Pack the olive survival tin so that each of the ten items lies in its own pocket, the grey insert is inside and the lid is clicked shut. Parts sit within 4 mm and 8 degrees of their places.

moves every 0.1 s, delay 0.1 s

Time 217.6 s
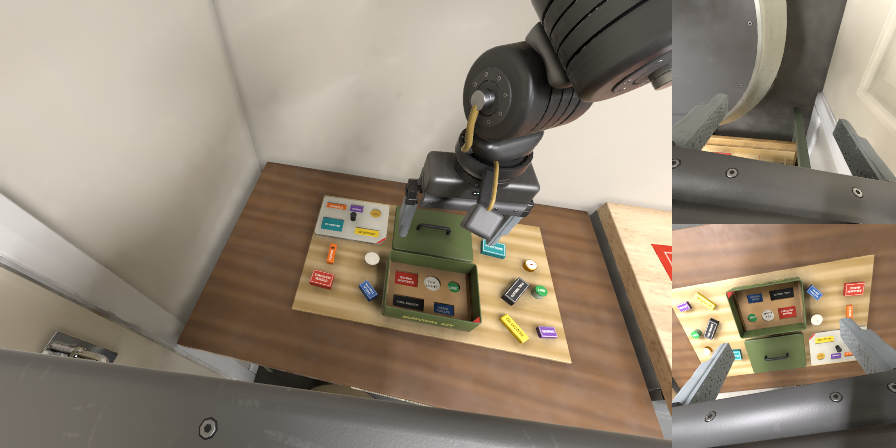C555 R537590305500600500401500513110e598515308 L431778243501600509406498533110e430645232

R497512509499513502460e502500499
R496517511499517503461e503501499 Le500500499
R495519513499520504500e503498498
R495521514499521504500e501496498
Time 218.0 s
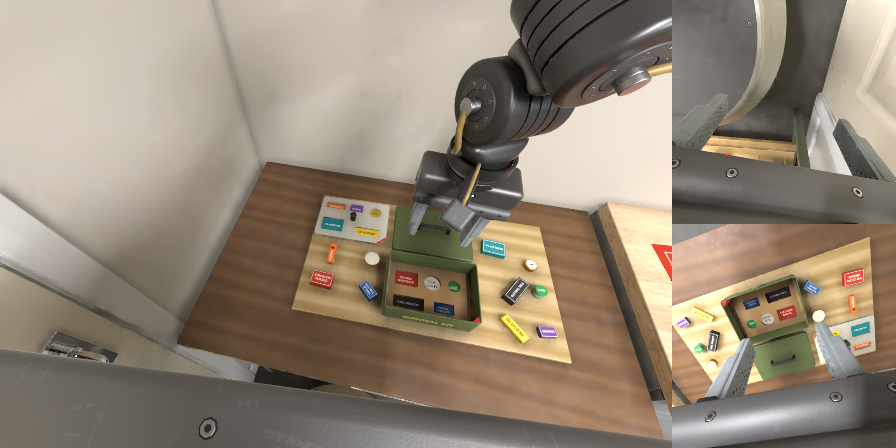C555 R536596309496600499406497533054e598515308 L431778243501600509406498533110e430645232

R495521515499522504500e500497499
R494521514499522504500e500504502
R494520514499522505500e503512504
R495521513498521505500
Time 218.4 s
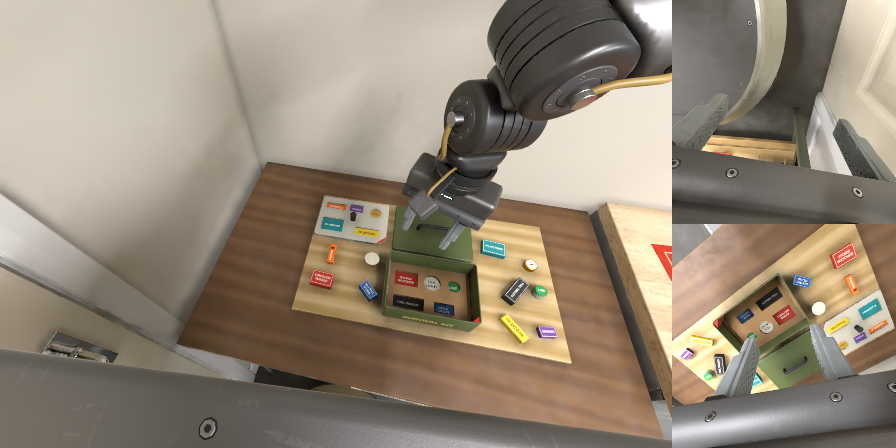C555 R534604314492600499417494556054e598515308 L431777243501600509406498533110e430645232

R496522513498521504500
R495522513499521504500
R495522513499521504500
R494522512499521504500
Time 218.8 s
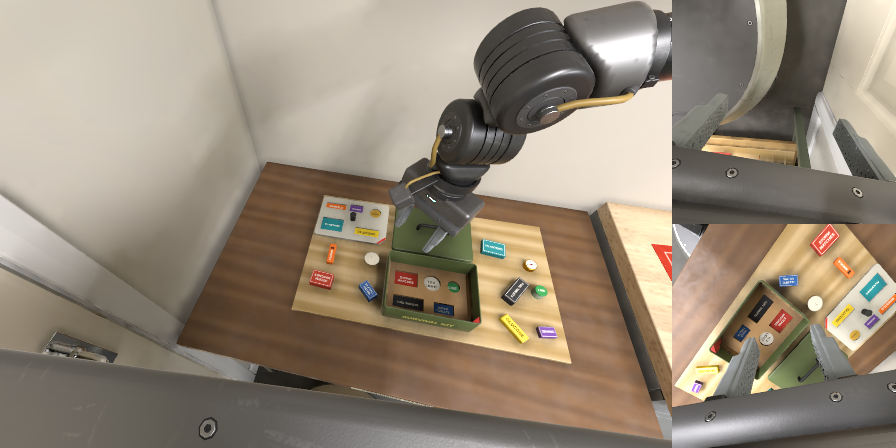C555 R532612319486599500437491577054e599522310 L431778243501600509406498533110e429645232

R495522512499521504500
R495522512499521504500
R496522512499521504500e504527504
R495523512499522504500
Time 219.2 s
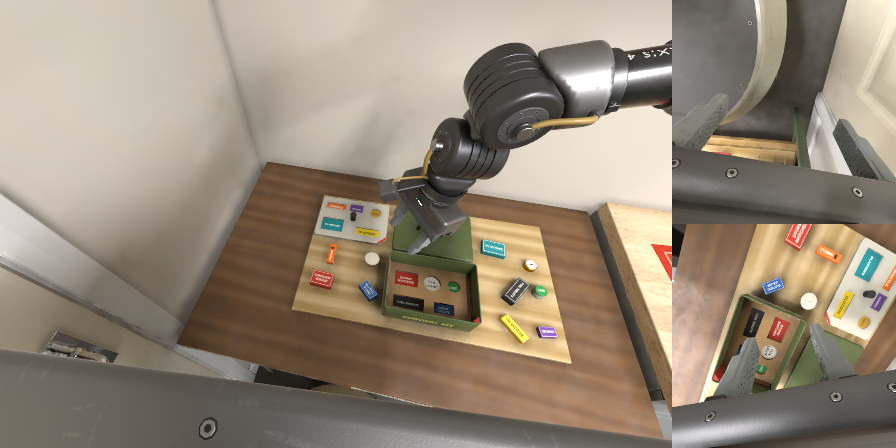C555 R530621323481598503461490591054e600531312 L431778243501600509406498533110e430645232

R495523511499522504500
R496523511499522504500
R496523510499521504500
R496523510499521504500
